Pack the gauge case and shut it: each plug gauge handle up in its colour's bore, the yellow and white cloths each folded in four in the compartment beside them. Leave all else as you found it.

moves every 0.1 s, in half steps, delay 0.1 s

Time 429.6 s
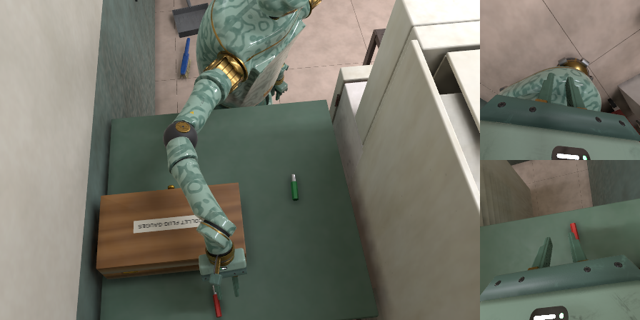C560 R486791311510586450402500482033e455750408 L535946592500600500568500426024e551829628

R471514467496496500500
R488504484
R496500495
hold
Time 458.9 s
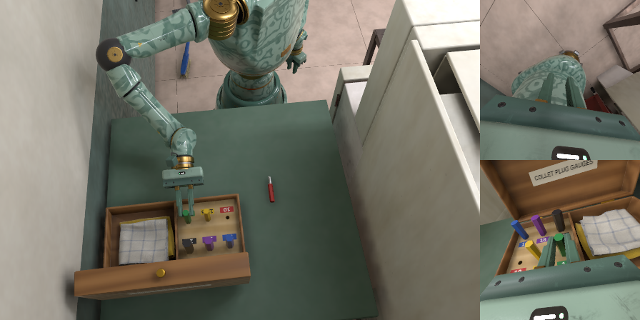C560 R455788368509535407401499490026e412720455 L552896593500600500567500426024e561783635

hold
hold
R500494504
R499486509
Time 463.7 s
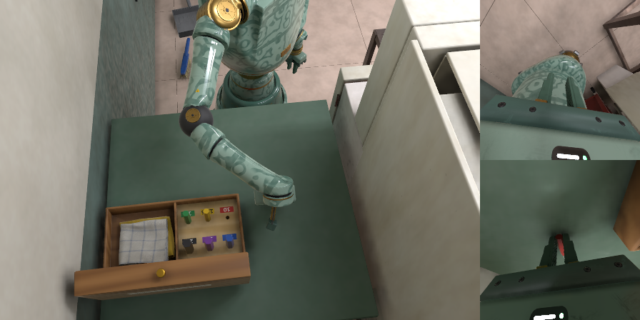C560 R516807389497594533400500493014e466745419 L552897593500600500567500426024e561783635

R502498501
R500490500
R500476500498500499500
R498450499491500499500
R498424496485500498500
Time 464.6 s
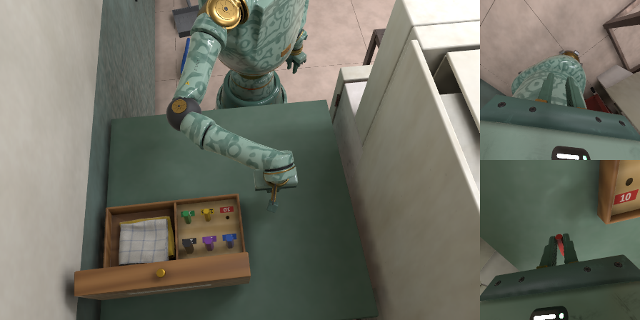C560 R516786387499599516400500493014e457735418 L552897593500600500567500426024e561783635

R481440489467500497500
R472466488464500498500
R468484488463500497500
R466490487463498497500
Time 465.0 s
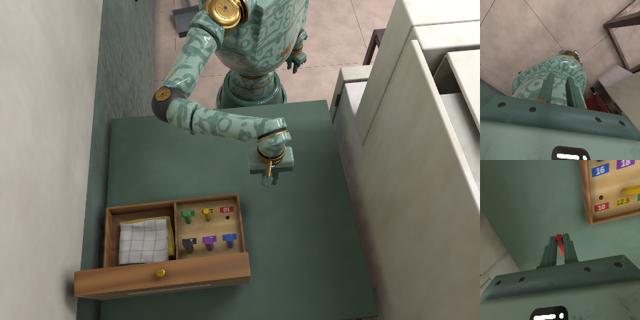C560 R513773385501599490400500493014e448729421 L552897593500600500567500426024e561783635

R465490489463498497500
R465492489464500495500
R463492488462500494500
R461490487461500496500
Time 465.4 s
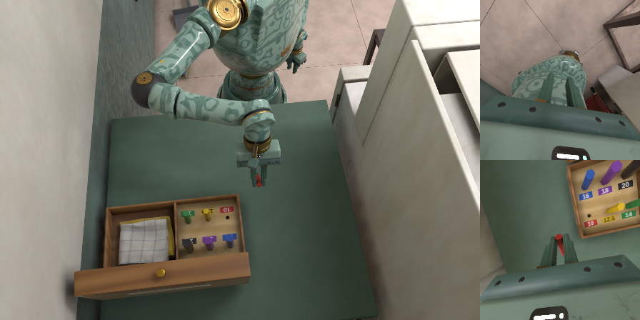C560 R505771382503592462400500492014e436721428 L552897593500600500567500426024e561783635

R463488488463500497500
R465488489463500497500
R465486489461500496500e468474535
R465486489461500496500
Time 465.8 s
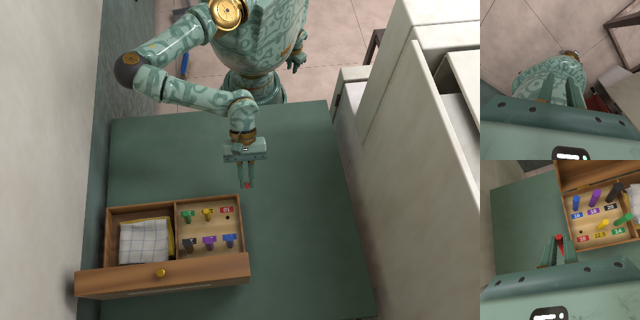C560 R497768380506578437400500491014e427712436 L552897593500600500567500426024e561783635

R462486490461500496500
R464486491460500498500
R466484492462498499500
R467488490464498498500
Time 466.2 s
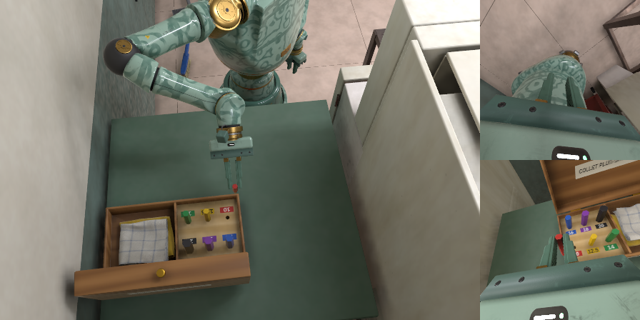C560 R489766378508556418400500491014e422707442 L552897593500600500567500426024e561783635

R473500491470500496500
R482516492476500498500
R492536491
R498550492496500500500
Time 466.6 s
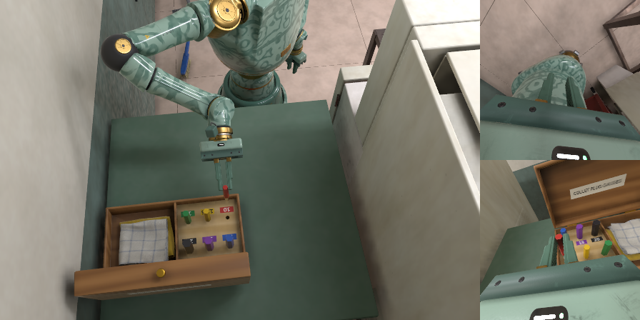C560 R484766376509536407401500490014e421707444 L552896593500600500567500426024e561783635

R501554491
R501550491
R501538494
R501524498
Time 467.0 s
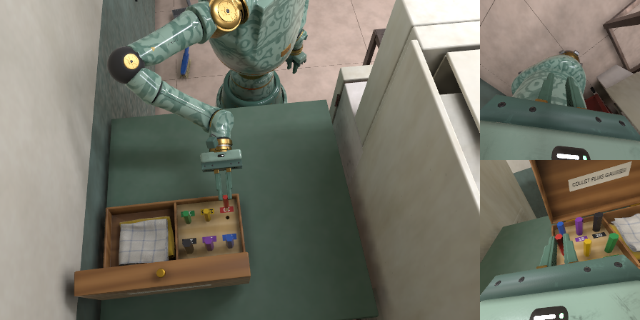C560 R483777374509534407401499490014e424713438 L552896593500600500567500426024e561783635

R500510500
hold
hold
R499500497
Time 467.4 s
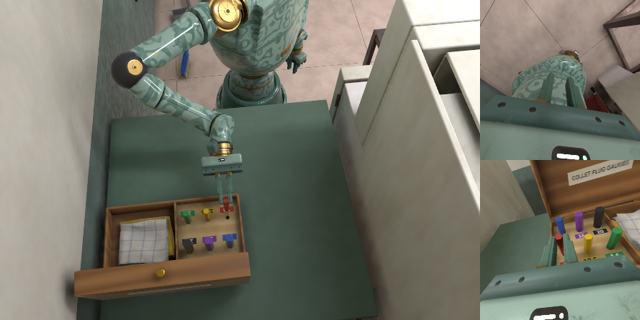C560 R483781374509535407401499490014e426714437 L552896593500600500567500426024e561783635

R500502496
R501504491499500502500
R501506491
R501506491
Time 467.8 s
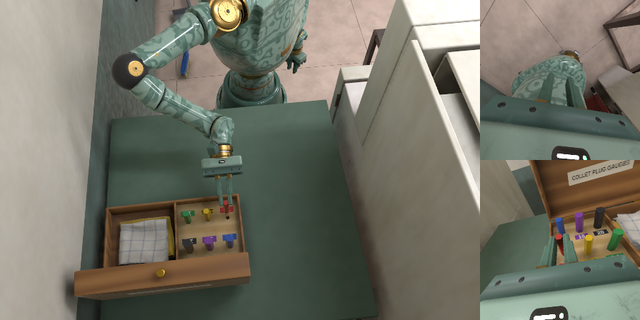C560 R483781372509534407401499490014e426715436 L552897593500600500567500426024e561783635

R501506494
R500504496
R501504498
R500506500
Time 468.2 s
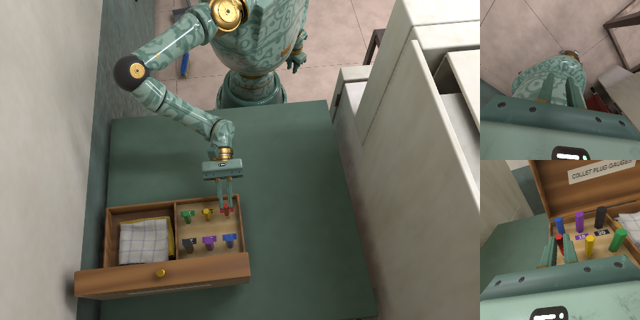C560 R483783371509534407401498490014e427716435 L552896593500600500567500426024e561783635

R499508502
R499508502
R500508500
R500508500
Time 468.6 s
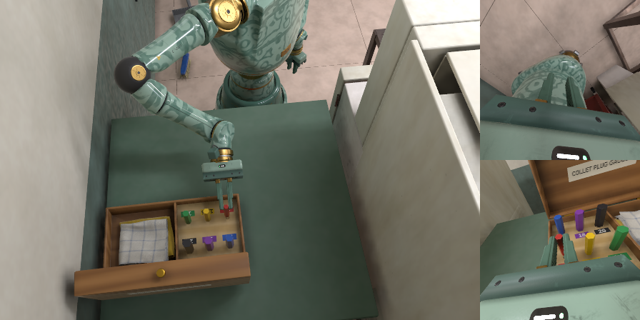C560 R483785371509534407401499490014e427717435 L552896593500600500567500426024e561783635

R500510500
R500510500
R500508500
R499508502
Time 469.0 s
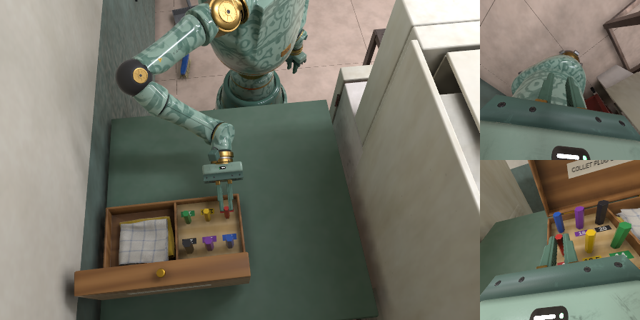C560 R483787371509534407401499490014e428718434 L552896593500600500567500426024e561783635

R499506502
R500504500
hold
hold
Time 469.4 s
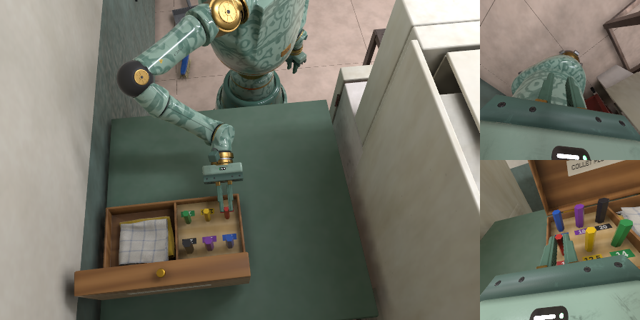C560 R483788371509534406401498490014e429719433 L552897593500600500567500426024e561783635

R500500500500500500513
hold
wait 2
R499498502
R500492504
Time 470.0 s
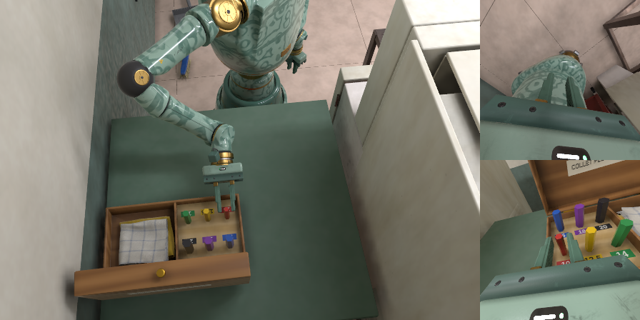C560 R483788371509534406401498490027e429719433 L552897593500600500567500426024e561783635

R499486509
R498468515
R497448521500500500518e476474525
R494436515
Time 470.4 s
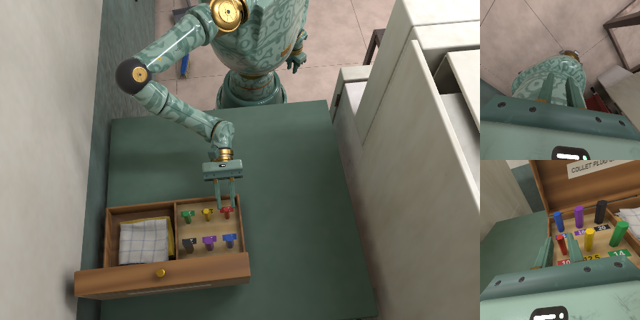C560 R483785373509534406401498490027e427717435 L552897593500600500567500426024e561783635

R488430500
R482438467500502500500
R476450433498506499500
R472458412498506499500
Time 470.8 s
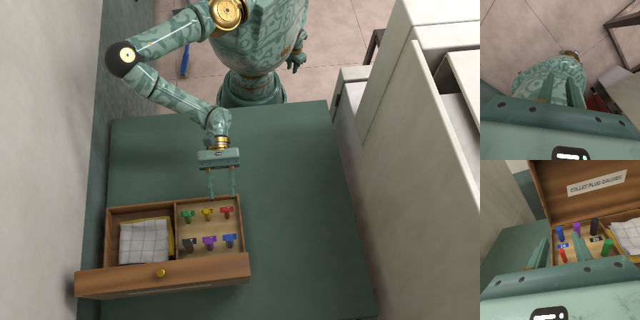C560 R481771372508534406400498491045e422709442 L552897593500600500567500426024e561783635

R471460407500506500500
R470462404500506500500
R468464403498506499500
R466462407498506499500
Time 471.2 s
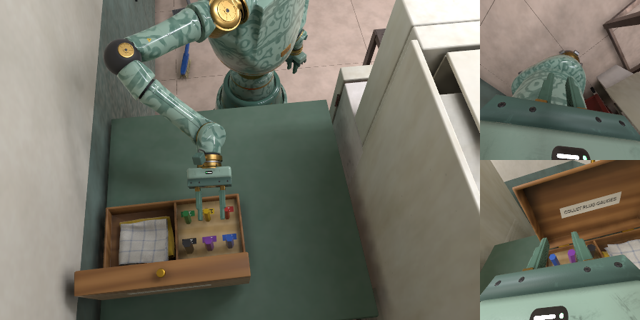C560 R475762352504534406400499495045e423708441 L552897593500600500567500426024e561783635

R462456414500508500500e511514485
R450448430500510500500
R439438446498510499500
R434436458498510499500
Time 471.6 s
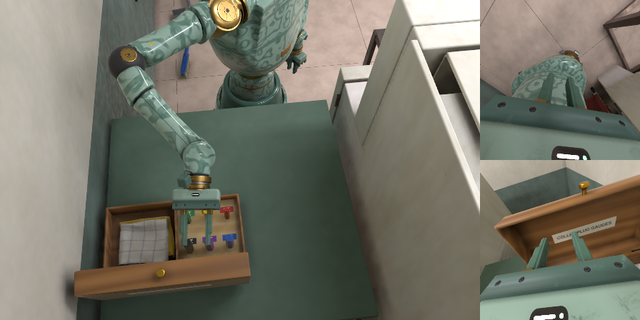C560 R466752333499533406400499501045e425710438 L552897593500600500567500426024e561783635

R435438460498510499500
R449456457498508499500
R466482451500506500500
R481500450
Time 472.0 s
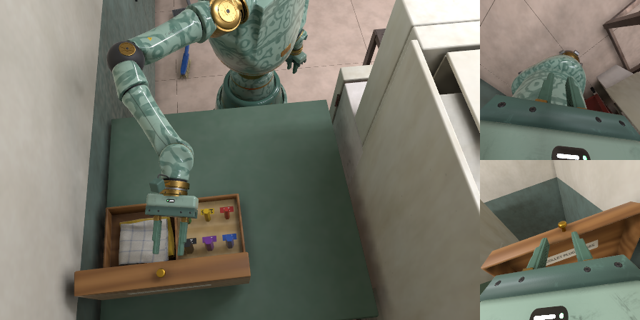C560 R452739322492532406400500508045e426709437 L552897593500600500567500426024e561783635

R491510456
R497512468
R500508484
R501504494
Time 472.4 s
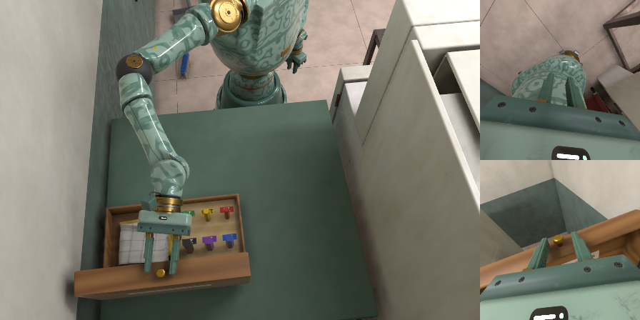C560 R450741314491532406400500509045e430713433 L552896593500600500567500426024e561783635

hold
R500500500
R500500500500500500460
R500500500500500500460
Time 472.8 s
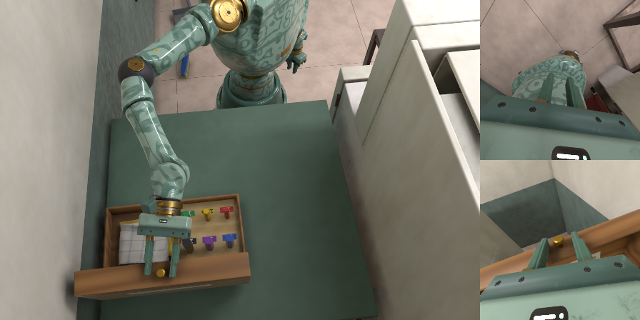C560 R450741313491532406400500509045e431714432 L552896593500600500567500426024e561783635

R500500500500500500473
hold
hold
hold
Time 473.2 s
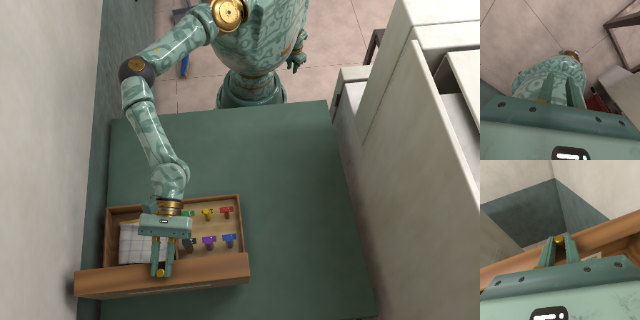C560 R451741313492532406400500509019e431714432 L552897593500600500567500426024e561783635

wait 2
R495494513
R492492526502502501500
R488488544506502501500
R488488560509500501500
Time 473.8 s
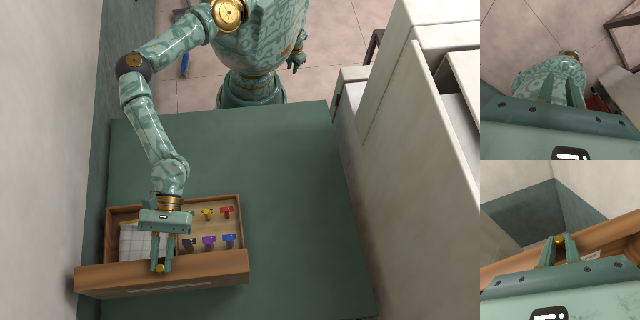C560 R450740317491533406400500509020e429712434 L552897593500600500567500426024e561783635

R487490575512500500500e467448550
R484494588514502499500e466446559
R483504594516502500500
R483512598516502500500
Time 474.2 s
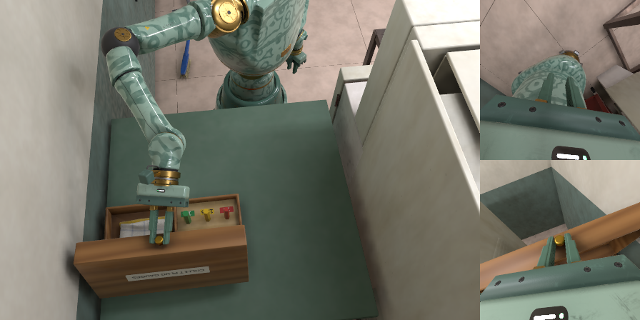C560 R448739334492542409400501509020e422701444 L552897593500600500567500426024e561783635

R483522598516502500500
R482530596516502500500
R482540591518502501500e482474555
R483548589518502501500
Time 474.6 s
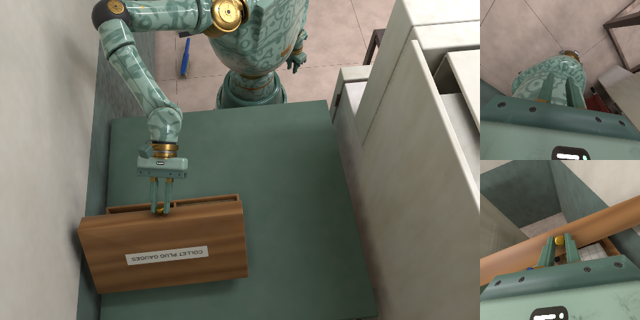C560 R446745354493552415400500509020e417691458 L552897593500600500567500426024e561783635

R484558583516502500500
R484564576516502500500
R486570568517500498500
R487572559517500498500e489512515
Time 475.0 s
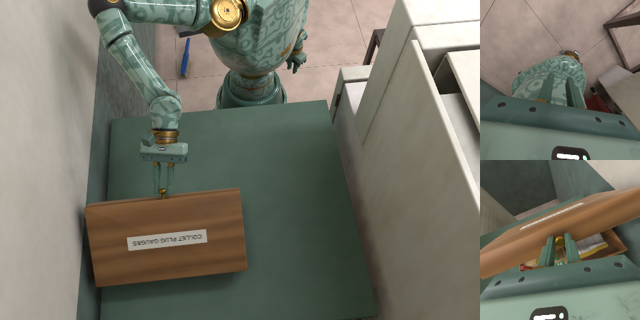C560 R444758372493562422400500509019e414689467 L552897593500600500567500426024e561783635

R488574549516502500500e488520505
R490574541513500501500
R493570533512500500500
R495562525512500500500
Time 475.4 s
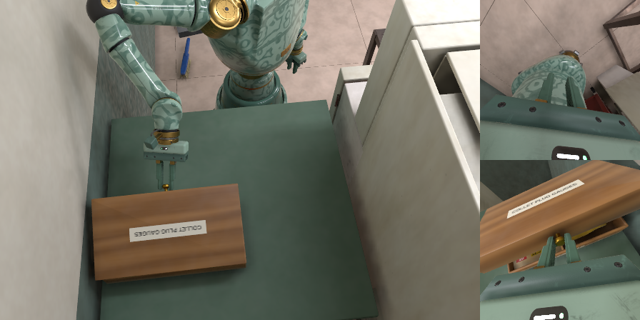C560 R443773382493569428400500509019e412693468 L552897593500600500567500426024e561783635

R494552518510500499500
R496542511507500500500e498518487
R496532507506500501500e499516490
R497524505504500500500
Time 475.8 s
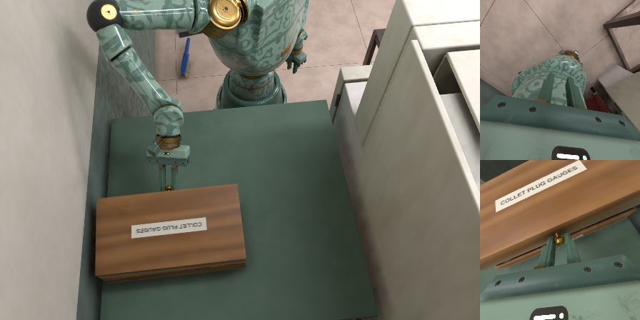C560 R442784386494574433400500509019e411697466 L552897593500600500567500426024e561783635

R498518503503500499500
R497512501503500499500
R498508499
R498506499
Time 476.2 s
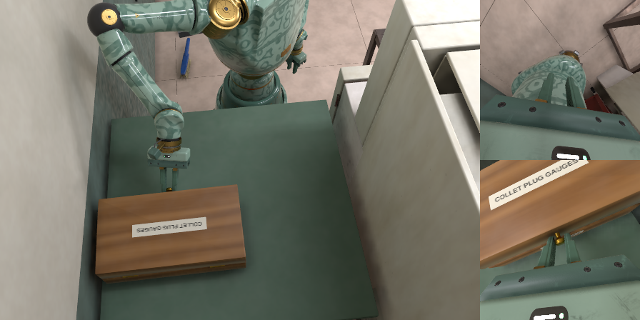C560 R442788386494576435400500509019e411699464 L552896593500600500567500426024e561783635

R498506499
R498504499502500501500
R498502499
R498502499
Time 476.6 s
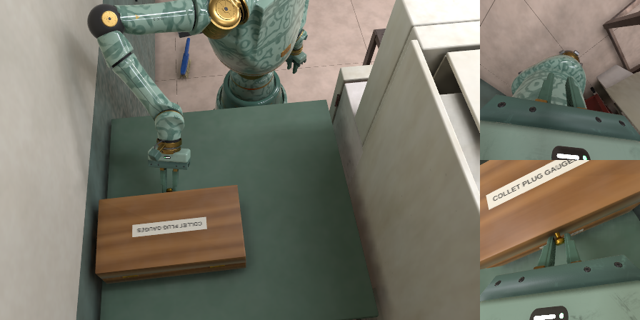C560 R442789387494576436400500510019e411700463 L552897593500600500567500426024e561783635

R498502499
R498504499
hold
R498504499500500500519
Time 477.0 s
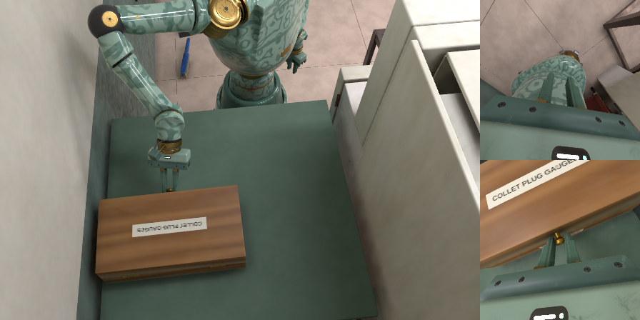C560 R442789387494576435400500510019e411700463 L552897593500600500567500426024e561783635

hold
hold
hold
R503500499
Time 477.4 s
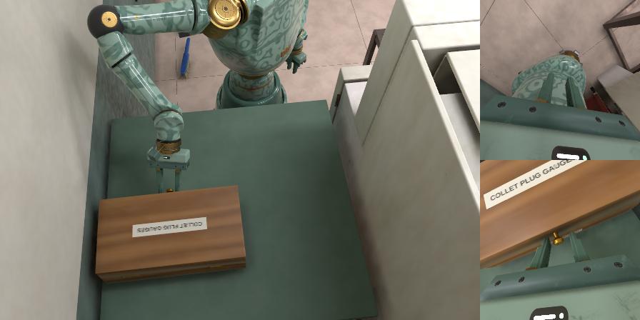C560 R442790387493576435400500510038e411700463 L552897593500600500567500426024e561783635

R503488506
R504472514
R501452526
R502438536e503450548
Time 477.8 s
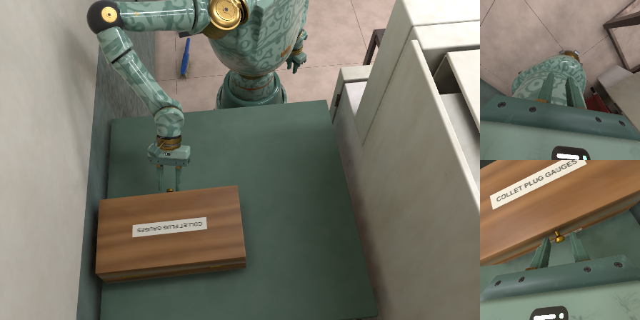C560 R442786389494576435400500510038e411698465 L552896593500600500567500426024e561783635

R503446532e503456543
R500464521e505468528
R499484509e504482514
Re502494504
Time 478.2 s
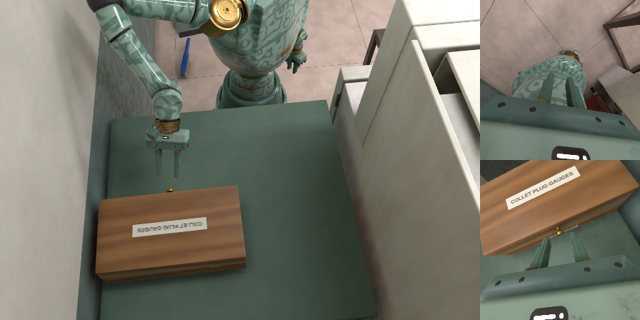C560 R443776395493576435400500510038e412689473 L552897593500600500567500426024e561783635

hold
R500498500
R500496500502500501522
R507490500
R516478500
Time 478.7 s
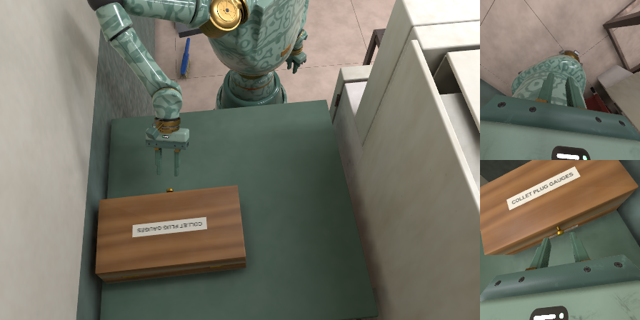C560 R443775395493576436400499509043e413687473 L552896593500600500567500426024e561783635

R531458499e514474504
R545440498e522462501
R550432497
R550434497e526460503
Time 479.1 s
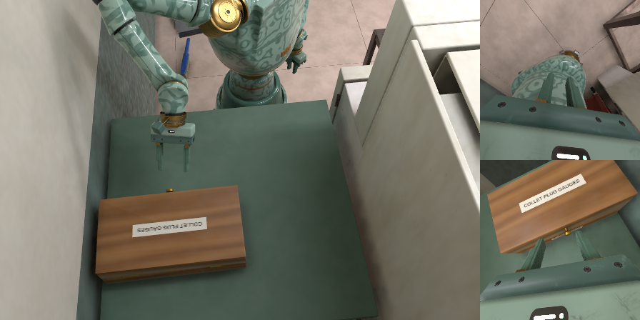C560 R449767394493576436400499510060e416681473 L552896593500600500567500426024e561783635

R538452499e508488507
R523470500e493506505
R510486499e491508504
R503496499
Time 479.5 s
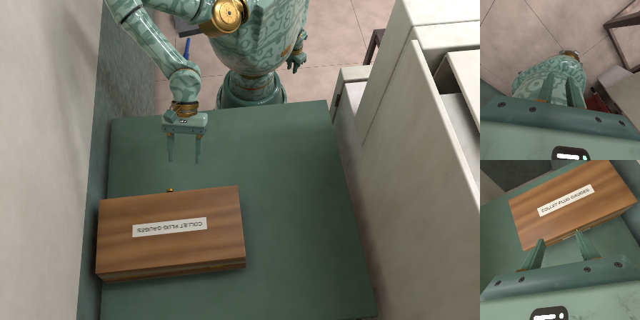C560 R458756394493576436400499510060e419677474 L552897593500600500567500426024e561783635

hold
hold
hold
hold
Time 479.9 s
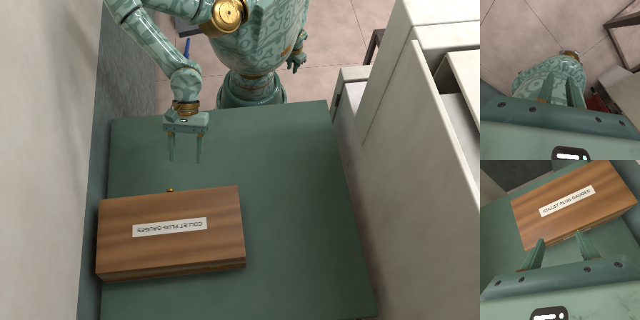C560 R458756394493576436400499509060e419677474 L552897593500600500567500426024e561783635

hold
hold
hold
hold
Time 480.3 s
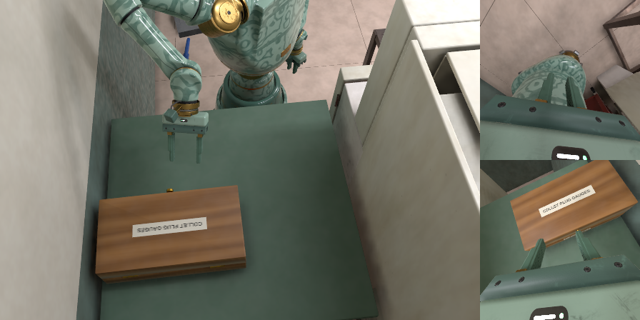C560 R458756394493576436400499509060e419677474 L552897593500600500567500426024e561783635

hold
hold
hold
hold
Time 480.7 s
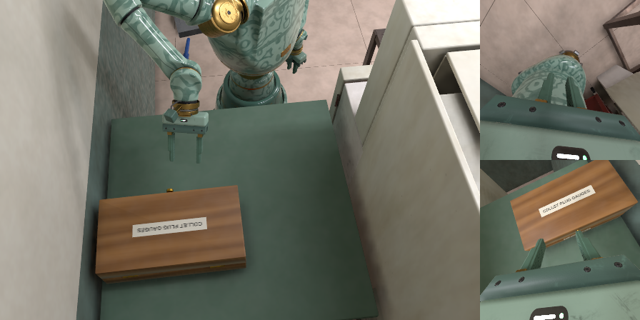C560 R458756394493576436400499509060e419677474 L552897593500600500567500426024e561783635

done
